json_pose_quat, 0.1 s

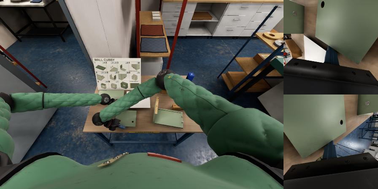R 412 146 18, -3 -68 -73, -3 -73 68, 0. L 572 140 18, -1 -68 -73, 3 73 -68, 0. Base. Head 0 54. Camera 137 7 858, 57 0 -82, 0 -100 0
{"right": {"position": [0.412, 0.146, 0.018], "rotation": [0.366, 0.930, -0.017, -0.010], "gripper": 0.000}, "left": {"position": [0.572, 0.140, 0.018], "rotation": [0.000, -0.016, -0.930, 0.367], "gripper": 0.000}, "base": [0.000, 0.000, 0.000], "head": [0.000, 0.950]}

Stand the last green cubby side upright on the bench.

{"right": {"position": [0.418, 0.144, 0.018], "rotation": [0.366, 0.930, -0.018, -0.005]}, "left": {"position": [0.565, 0.140, 0.018], "rotation": [0.006, -0.017, -0.930, 0.367]}}
